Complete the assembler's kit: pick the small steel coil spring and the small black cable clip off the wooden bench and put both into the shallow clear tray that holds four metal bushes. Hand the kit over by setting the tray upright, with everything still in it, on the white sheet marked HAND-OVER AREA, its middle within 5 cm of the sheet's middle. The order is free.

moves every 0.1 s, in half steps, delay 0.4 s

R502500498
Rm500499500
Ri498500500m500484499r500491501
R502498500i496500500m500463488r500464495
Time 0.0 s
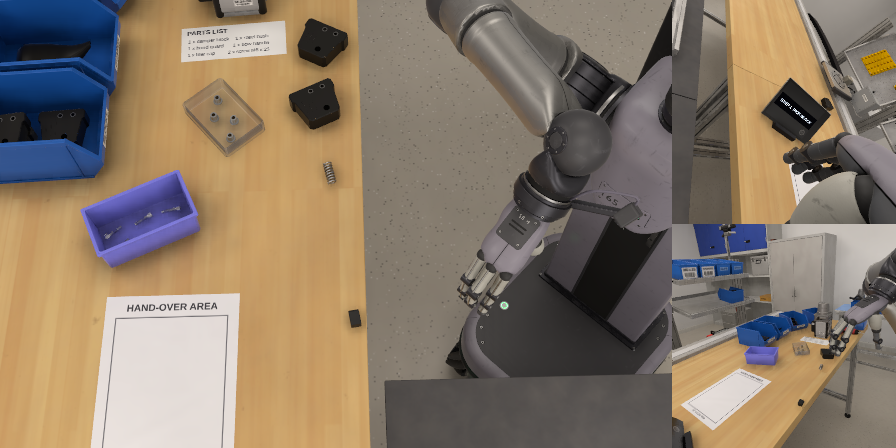C563 R541747355500600500430500429081t513490603i518589604m503590605r489590602e532723441

Ri496500500m501452468r502446473
Ri497500500m502463463r502455456
Rm502483472r502478459
Rr501496477
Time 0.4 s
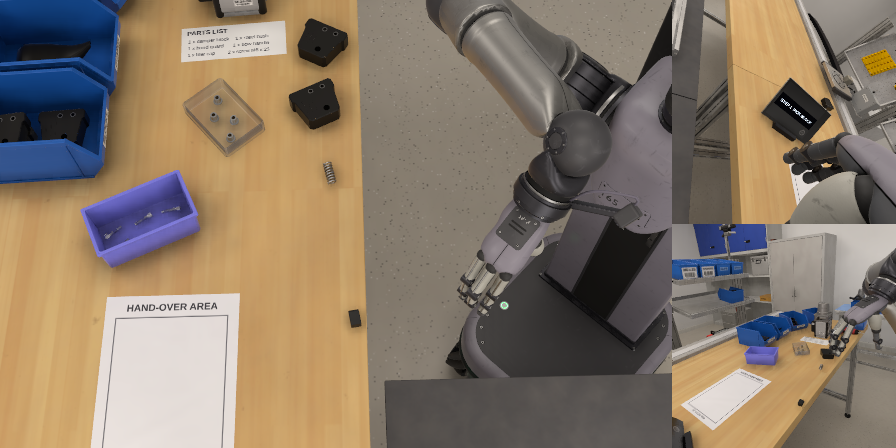C563 R540747355500600500430500429081t513490603i517589604m503581605r489585603e532723441

Rm500498494
Rt500501500m500500496r500500497
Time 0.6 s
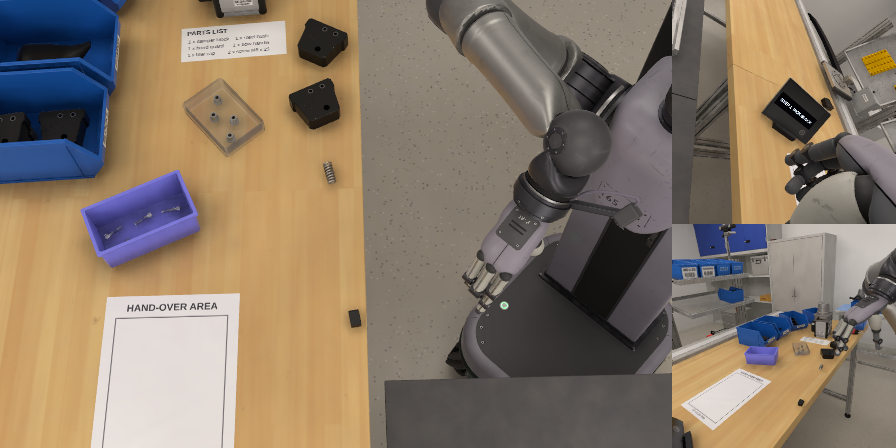C563 R541747355500600500430500429065t513490603i514589604m504546586r490544589e532723441

R492512502500504500500t500509501i500492501
R476530509500512500500t500513501i500489501
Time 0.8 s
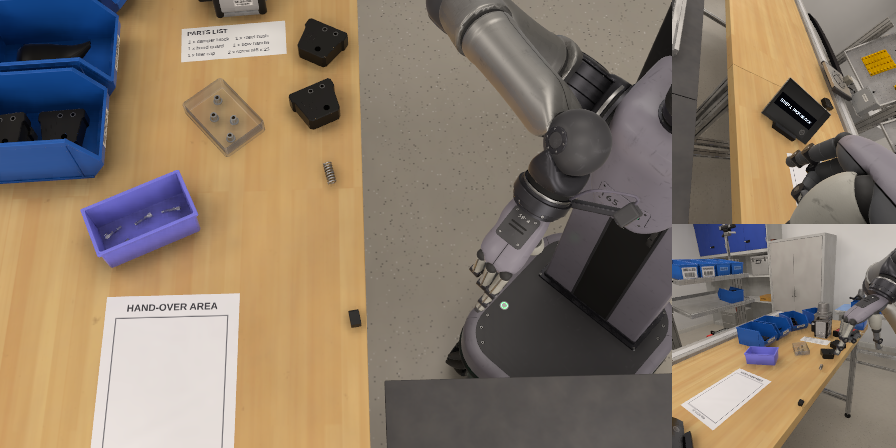C563 R541747355500600500430500429061t513490603i513589604m505537570r491533564e532723441

R452556517500520500500t500515501i500487501m500500499
R435578524500528500500t500513500i500487500
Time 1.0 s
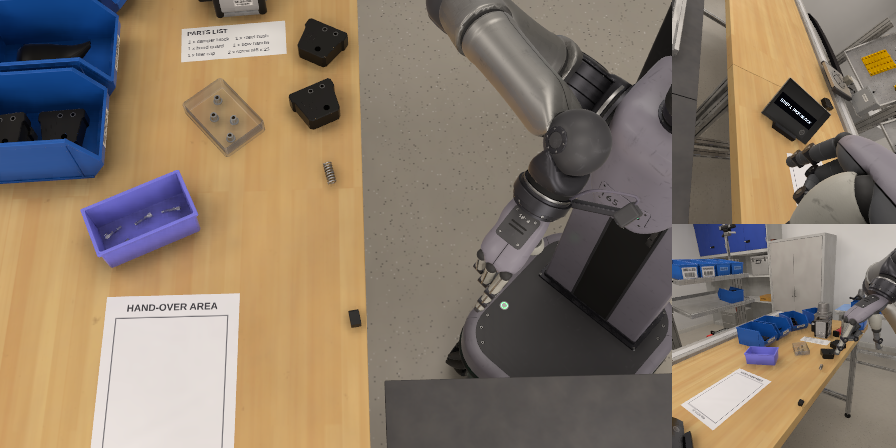C563 R540747355500600500430500429060t513489603i513589604m505536565r492533557e532723441

R421592530500534500500t500513500i500487500
R417598532500536500500t500513500i500488500
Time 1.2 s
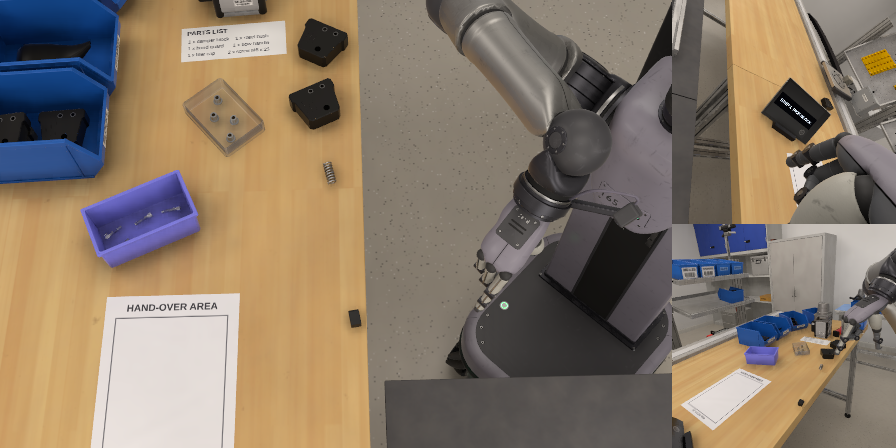C563 R540748356500600500429500430054t513494604i513584605m505537563r491533555e531724442

R415600532500536500500t500505500i500496500
R415600532502536502500t501516497i501485497m500500498r500501498
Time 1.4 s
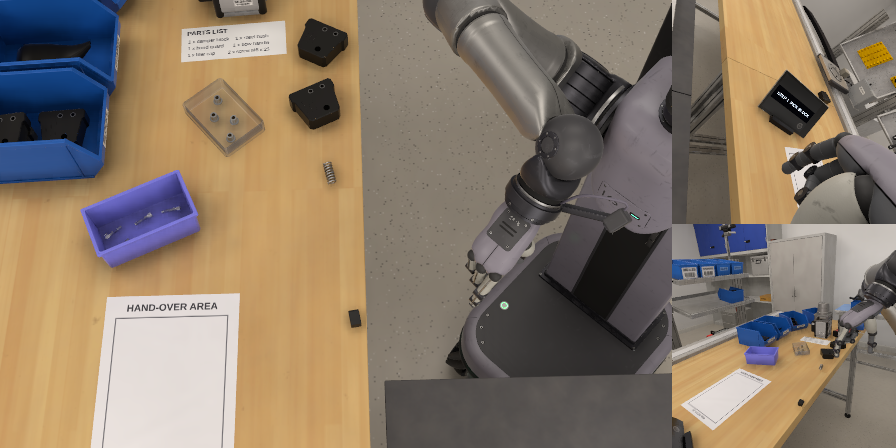C563 R536752357500600500425500434041t513503605i513576605m505537563r491533555e529726444

R417600532502538500500t500502500i500497500m500499500r500501500
R417600532500538502500t500501500i500497500m500500501r500500501
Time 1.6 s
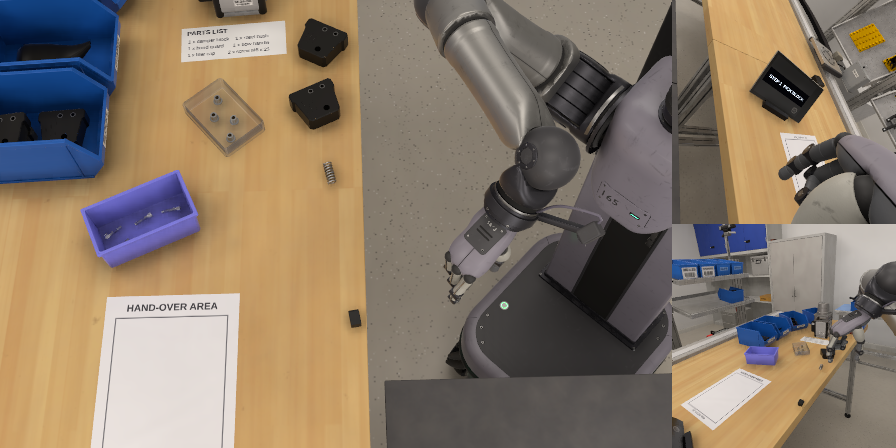C563 R530758359500600500420500440032t513509605i513570605m505537562r491533555e527727445

R417600532500538500500t501511497i501488497m500500499r500500499
R417598532500536502500t499498500i499502500m500500501r500500501
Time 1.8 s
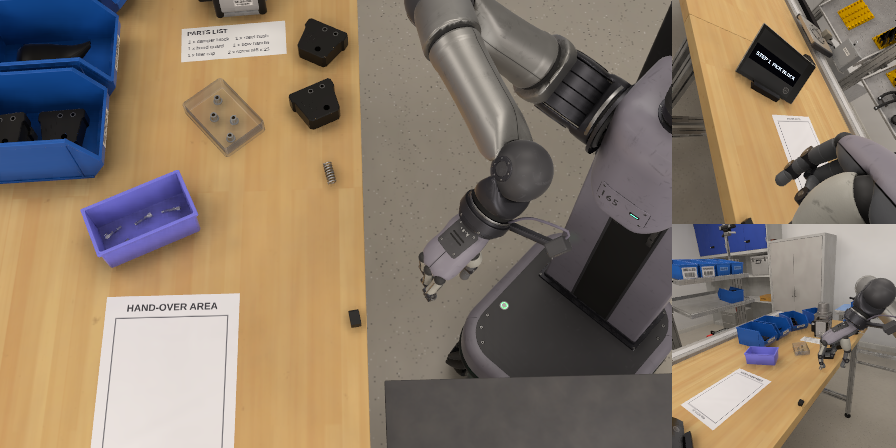C563 R521769362500600500413500451023t513515605i513564605m505537562r491533555e523732449

R425588528500532502500i499504501
R439574524500528502500t499492502m500500501
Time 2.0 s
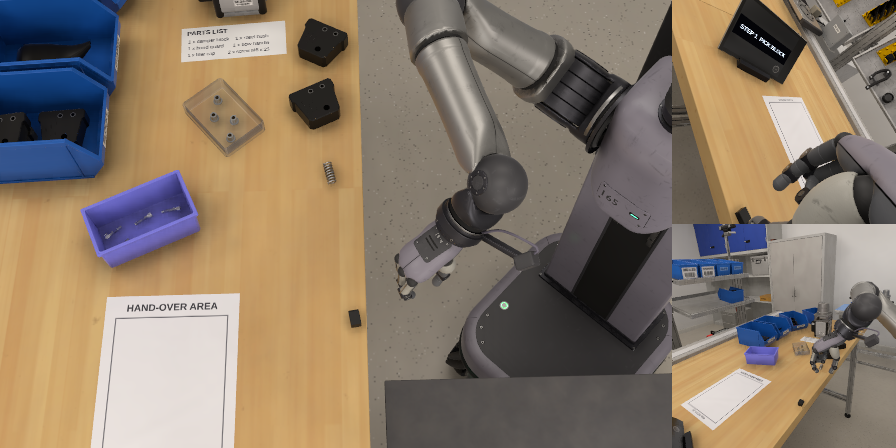C563 R516775364500600500409500458012t513522603i514557604m505537561r491534554e522733449

R458550517500518500500
R478526509500510500500
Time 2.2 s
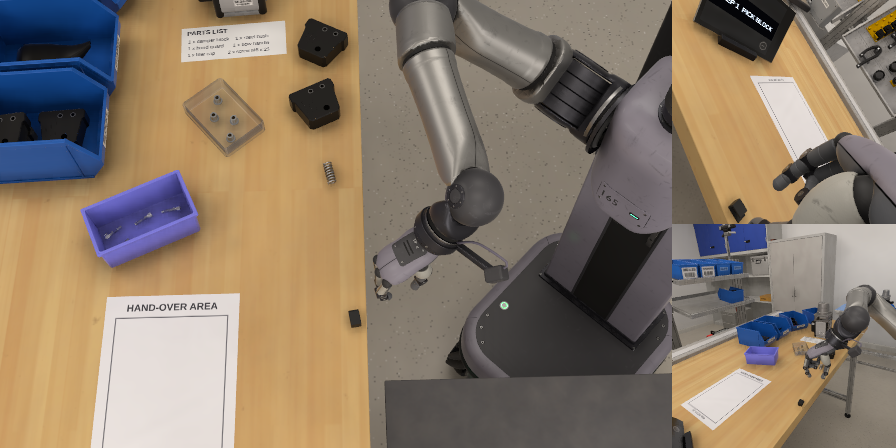C563 R507786368500600500404500471008t513524603i514553604m505537562r491534554e519738450

hold
hold
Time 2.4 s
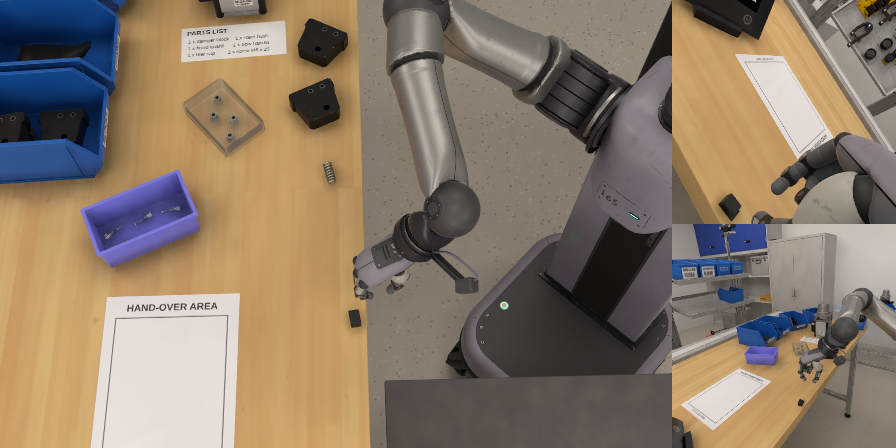C563 R500793370500600500402500480015t513520604i513559605m505536563r491534555e517740450

hold
hold
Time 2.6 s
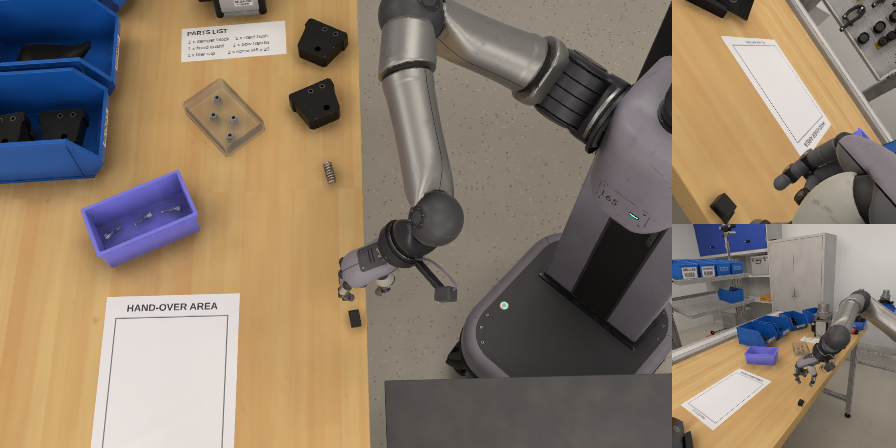C563 R497797371500600500401500485018t512518604i513561605m505536563r491534556e517741450

hold
R504498500
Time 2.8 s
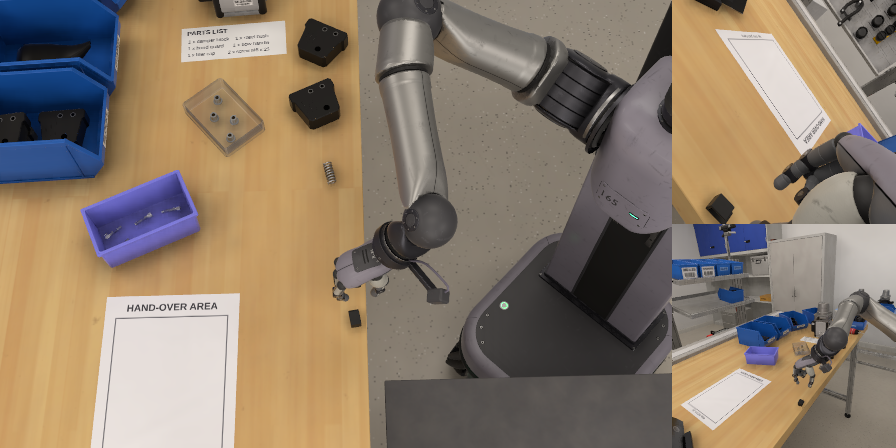C563 R496798372500600500401500486018t512518605i513561605m505536562r491534556e516742451

R506498498
hold
R504498498
hold
R502498500
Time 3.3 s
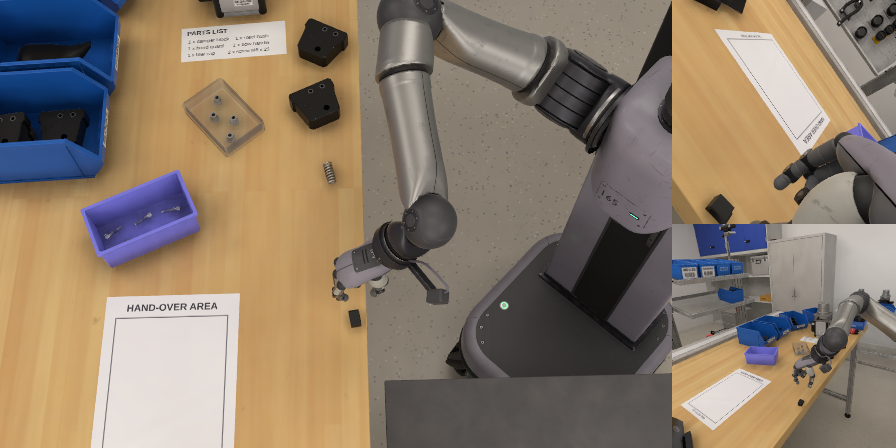C563 R496798372500600500401500486019t512517605i513561605m505536562r491534556e516742450

hold
R502502500
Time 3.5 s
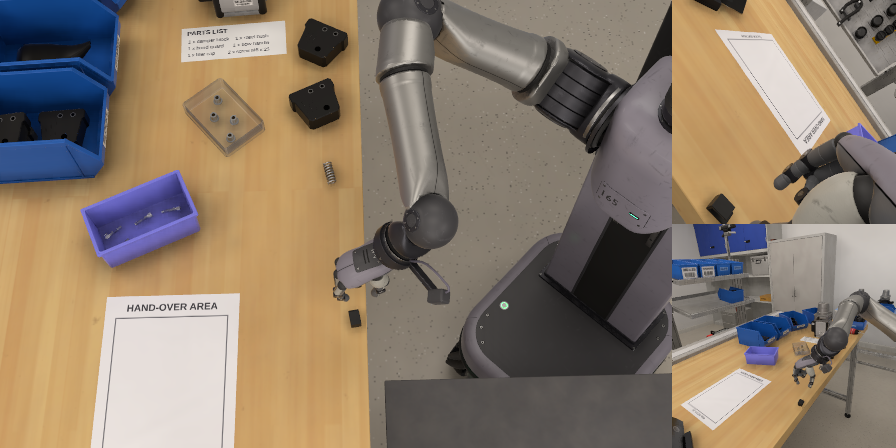C563 R496798372500600500401500486019t512517605i513561605m505536562r491534556e517742450

R498520498
R496542496500498500500
R492564494500496500500
R492574494500494500500
R494572494
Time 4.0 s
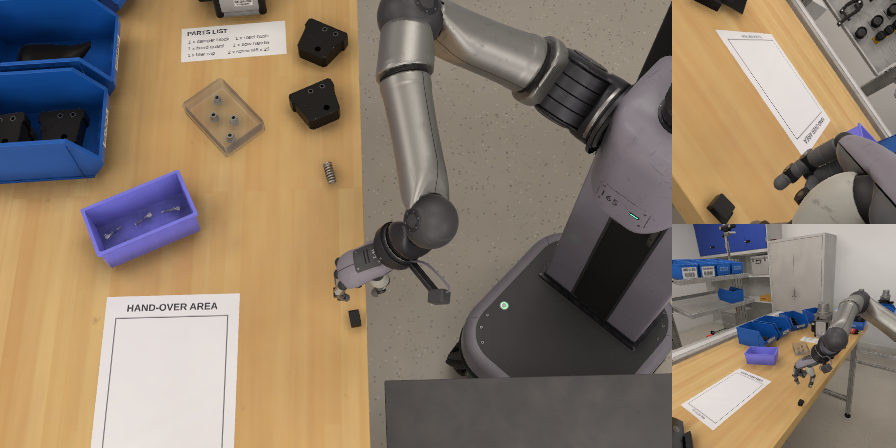C563 R496798372500600500401500486019t512517605i513561605m505536562r491534556e516742450

R496562496
R500550498
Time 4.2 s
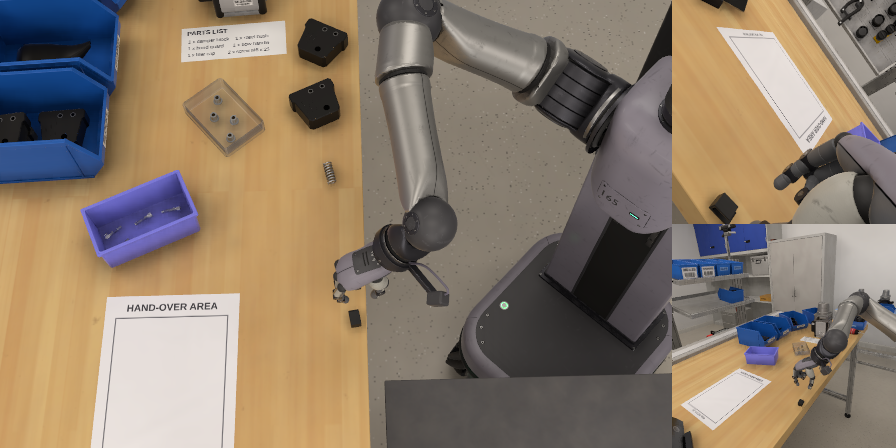C563 R496801371500600500401500486019t512517605i513561605m505536562r491534556e516742450

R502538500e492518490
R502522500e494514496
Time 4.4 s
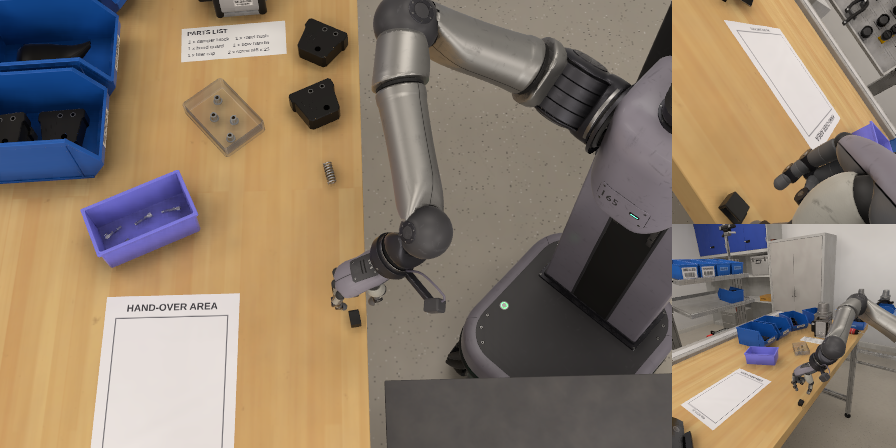C563 R495808371500600500401500484019t512517605i513561605m505536562r491534556e514745448

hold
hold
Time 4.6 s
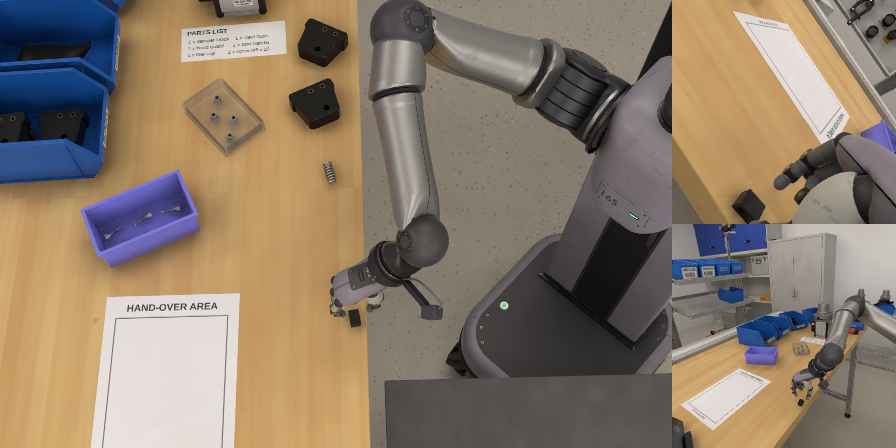C563 R494814370500600500401500483019t512517605i513561605m505536562r491534556e514747447

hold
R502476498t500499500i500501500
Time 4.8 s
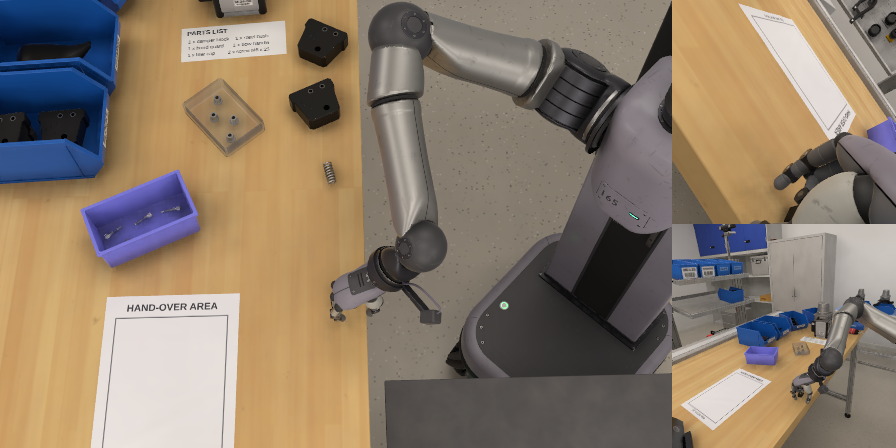C563 R494816370500600500401500483019t512517605i513561605m505536562r491534556e513747447

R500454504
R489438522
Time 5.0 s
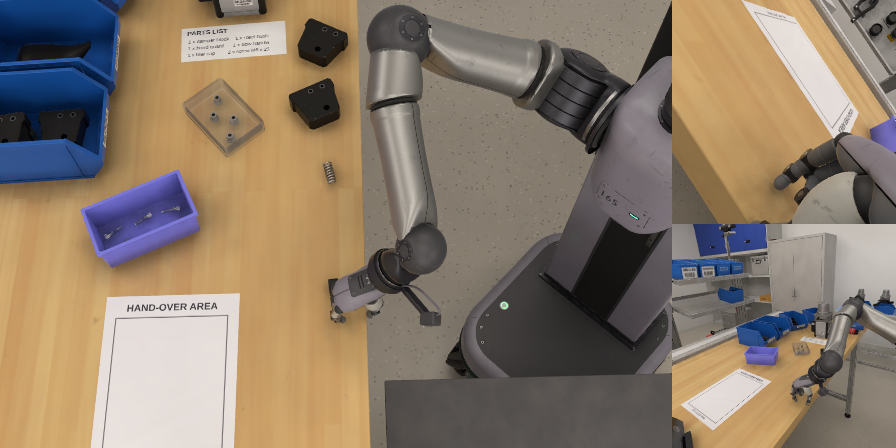C563 R494818371500600500401500483019t512517605i513561605m505536562r491534556e513748446

R473440549
R458462573500502500500
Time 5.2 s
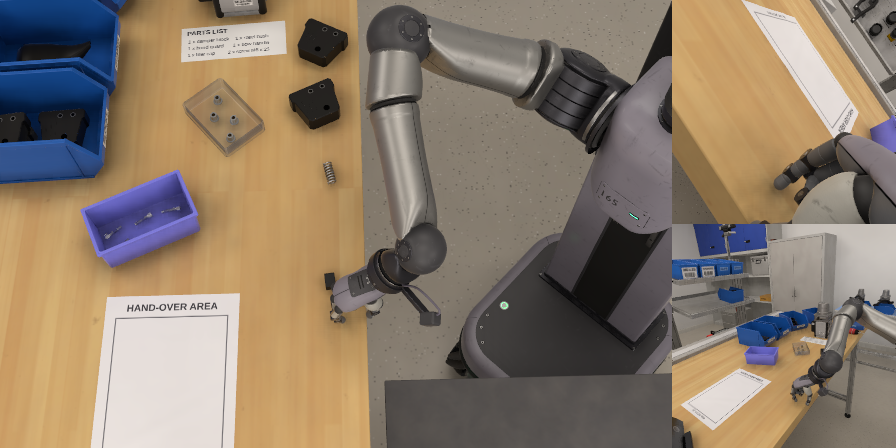C563 R494818371500600500401500483019t512517605i513561605m505536562r491534556e513748446

R452490585
R462524569
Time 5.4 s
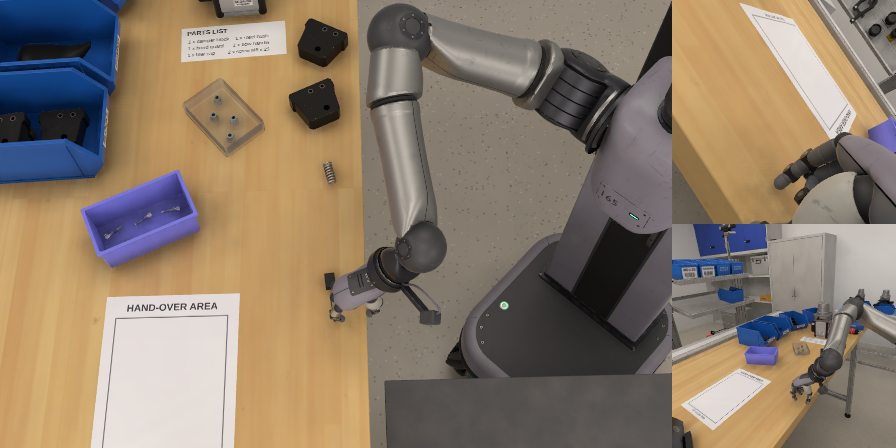C563 R494815370500600500401500483019t512517605i513562605m505536562r491534556e513747447

R477550541502502502500
R490556516
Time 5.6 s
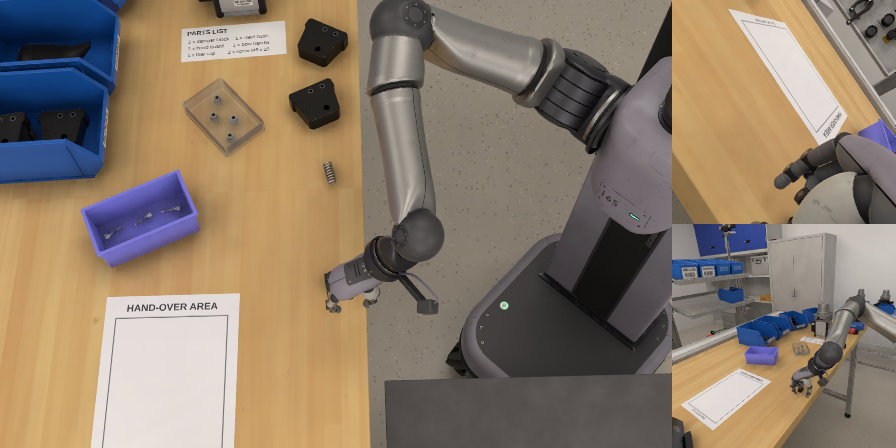C563 R491809375500600500401500483020t512517605i513562606m505536562r491534556e514747456

R498548504
R502530500500500500500
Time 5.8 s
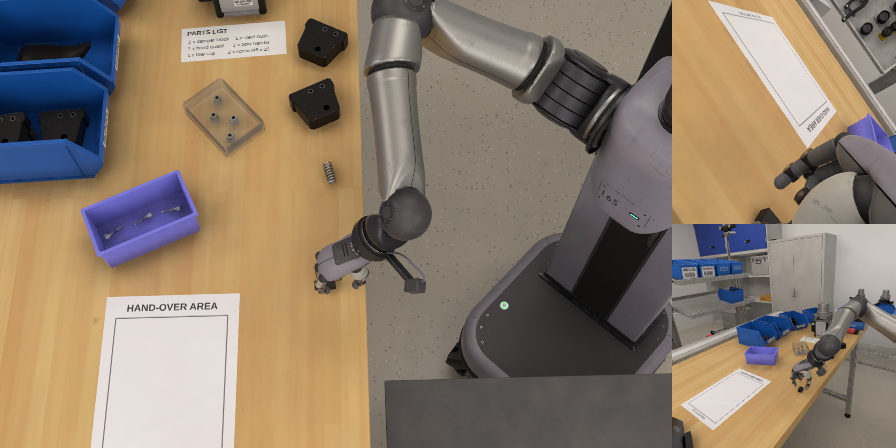C563 R488808381500600499401500484020t512517605i513562606m505536562r491534556e515749460

hold
hold
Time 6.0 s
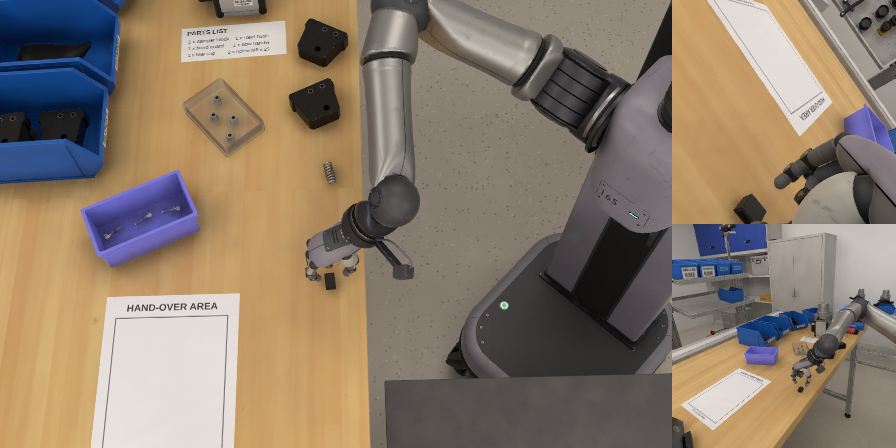C563 R485813386500600500401500485020t512517605i513562606m505536562r491534556e514753464

hold
hold
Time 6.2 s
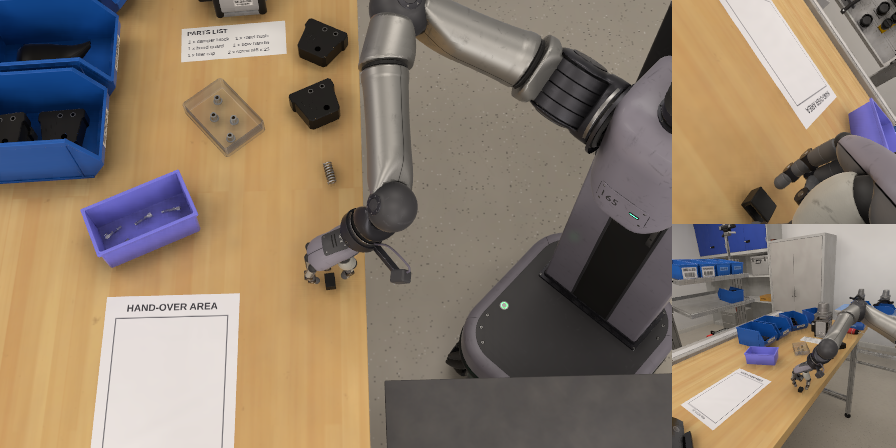C563 R485817386500600500401500485020t512517605i513562606m505536562r491534556e514754463

Rt500509500i500491500
Rt500513500i500487500
